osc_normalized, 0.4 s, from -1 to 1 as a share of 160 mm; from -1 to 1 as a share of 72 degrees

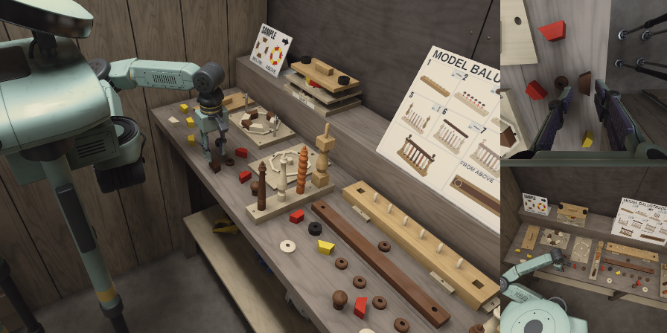R 524 78 65, 1 1 -100, -100 2 -1, 38. Base. Camera 113 -821 763, 41 68 -61, 86 -51 0

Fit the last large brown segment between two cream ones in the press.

[-0.013, -0.005, -0.003, 0.000, 0.003, -0.010, 0.37, 0.000, 0.000, 0.000]
